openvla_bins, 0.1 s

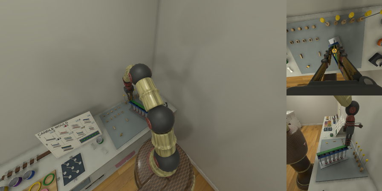R -145 29 1073, 0 65 76, 84 -41 35, 16. Base. Camera 1057, 0 -65 -76

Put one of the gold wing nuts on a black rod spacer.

128 128 128 128 127 127 87 128 128 128
